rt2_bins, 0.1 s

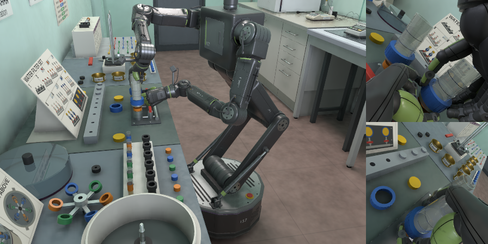R 456 -84 888, 0 0 -100, 8 -100 0, 51, tips 15 12 124, 21 80 126, 4 77 126, -12 71 122, -27 82 109. L 452 -78 859, 61 -76 -22, -78 -62 1, 28, tips 15 -19 124, 15 -79 126, 6 -45 63, -10 -43 56, -22 -42 51. Base. Camera 822 1194 1409, -38 -80 -47, -90 43 1

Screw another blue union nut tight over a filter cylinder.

0 128 128 128 128 128 128 119 128 124 128 128 131 128 128 130 128 128 130 128 128 130 128 128 128 128 128 128 128 221 128 128 128 128 128 128 128 128 128 128 128 128 128 128 128 128 128 128
